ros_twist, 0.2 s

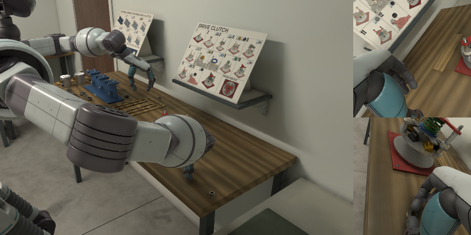R 546 -437 3, 0 0 -100, 52 85 0, 4, tips 24 40 133, 27 74 136, 9 54 83. L 641 50 206, 0 2 -100, -85 52 0, 44, tips 22 -26 153, 33 -90 155, 9 -90 155. Base. Camera -63 -1185 702, 54 73 -42, 80 -60 0

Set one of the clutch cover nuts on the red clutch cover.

right_twist: {linear: {x: 0.009, y: 0.011, z: 0.091}, angular: {x: 0.00, y: 0.00, z: 0.00}}
right_gripper: {position: 0.000}
right_thumb: {thumb_x: 0.000, thumb_y: 0.000, thumb_z: 0.000}
right_index: {index_x: -0.003, index_y: -0.005, index_z: -0.001}
right_middle: {middle_x: 0.000, middle_y: 0.000, middle_z: 0.000}
left_twist: {linear: {x: 0.000, y: 0.000, z: 0.000}, angular: {x: 0.00, y: 0.00, z: 0.00}}
left_gripper: {position: 0.044}
left_thumb: {thumb_x: 0.000, thumb_y: 0.000, thumb_z: 0.000}
left_index: {index_x: 0.000, index_y: 0.000, index_z: 0.000}
left_middle: {middle_x: 0.000, middle_y: 0.000, middle_z: 0.000}
cmd_vel: {linear: {x: 0.000, y: 0.000}, angular: {z: 0.00}}
